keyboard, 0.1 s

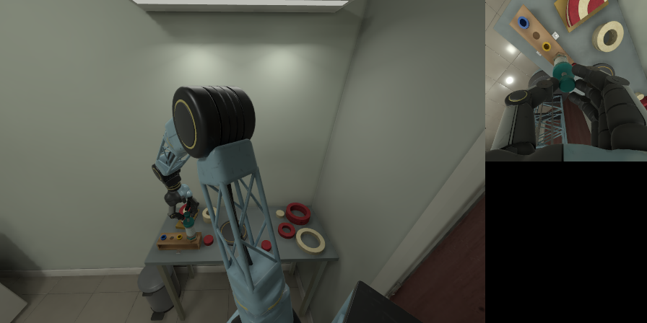R -285 617 591, 9 99 9, 69 -13 72, 28, tips 0 -25 176, 30 18 177, 0 27 179, -30 17 177. Camera 1722, 0 48 88, 100 0 0

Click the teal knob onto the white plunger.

> x14 thumb 0 -4 1 index 0 1 0 middle 0 5 1
